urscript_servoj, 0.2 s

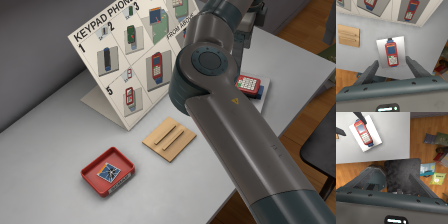R joints 119 53 -98 112 -69 97 -121, 521 -294 1040, 0 0 -100, 0 -100 0, 128. L joints 102 -3 -96 61 103 -90 96, 674 -101 943, 0 0 -100, 54 -84 0, 99. Torso joints 600. Camera 155 477 1673, 52 -34 -78, -59 -80 -5
servoj([2.0699, 0.9270, -1.7109, 1.9605, -1.1981, 1.6983, -2.1052]) # right
rq_move(0) # right
servoj([1.7722, -0.0480, -1.6729, 1.0671, 1.7951, -1.5706, 1.6775]) # left
rq_move(57) # left
set_torso([0.600])

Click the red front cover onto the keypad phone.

halt
